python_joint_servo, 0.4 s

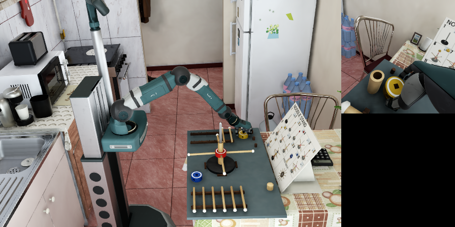R joints -21 61 83 -4 25, 689 278 32, 0 28 -96, 100 3 1, 35, tips 14 12 124, 15 79 125, 7 45 62. Torso joints 637. Base. Camera 531 -1474 1192, -13 86 -50, 99 11 -8
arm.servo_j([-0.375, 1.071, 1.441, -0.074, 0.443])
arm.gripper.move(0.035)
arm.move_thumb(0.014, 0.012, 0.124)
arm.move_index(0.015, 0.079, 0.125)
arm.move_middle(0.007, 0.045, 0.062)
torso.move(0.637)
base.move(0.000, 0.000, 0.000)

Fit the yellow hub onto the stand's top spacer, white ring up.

arm.servo_j([-0.366, 1.077, 1.551, -0.312, 0.782])
arm.gripper.move(0.020)
arm.move_thumb(0.015, 0.023, 0.124)
arm.move_index(0.016, 0.068, 0.123)
